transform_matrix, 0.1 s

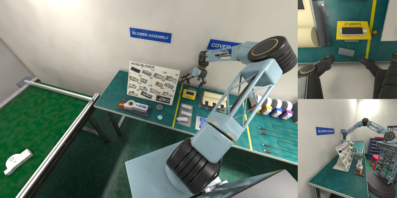R 648 -478 907, 2 3 -100, 65 76 3, 74, tips 0 -50 176, 30 125 157, 0 47 178, -30 121 160. Camera 12 177 1716, 59 -21 -78, -33 -94 0
matrix: -0.761 0.648 0.020 0.648 0.648 0.761 0.028 -0.478 0.003 0.034 -0.999 0.907; gripper: 0.074; thumb: 0.000 -0.050 0.176; index: 0.030 0.125 0.157; middle: 0.000 0.047 0.178; ring: -0.030 0.121 0.160

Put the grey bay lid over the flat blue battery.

matrix: -0.741 0.671 0.020 0.652 0.671 0.741 0.011 -0.479 -0.007 0.021 -1.000 0.897; middle: 0.000 0.048 0.178; ring: -0.030 0.125 0.156
